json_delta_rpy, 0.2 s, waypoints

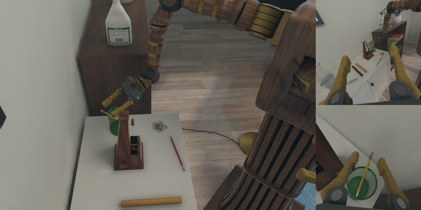R 462 -602 141, 92 -18 -34, -18 -98 3, 50. L 416 41 371, 4 -100 -5, -100 -4 4, 100. Camera 897 -5 837, -56 -46 -68, -65 76 2

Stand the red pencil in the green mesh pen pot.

{"right": {"position": {"x": -17.9, "y": 24.0, "z": 9.1}, "rotation": {"roll": -4.6, "pitch": 5.6, "yaw": 6.0}}, "left": {"position": {"x": -0.2, "y": 0.2, "z": 0.0}}}
